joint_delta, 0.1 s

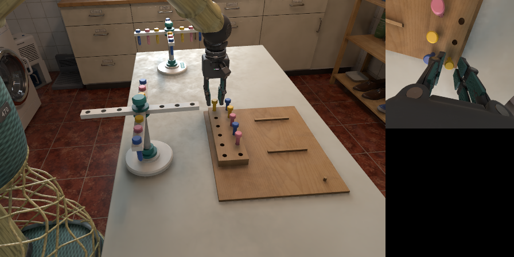R joints 125 -9 38 82 -34 -52 144, 764 181 86, 0 0 -100, -100 3 0, 30. Torso joints 589. Base. Camera 624 -602 573, 6 78 -62, 99 -10 -2

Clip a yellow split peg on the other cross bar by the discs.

R499500500499500500499470 B500500500
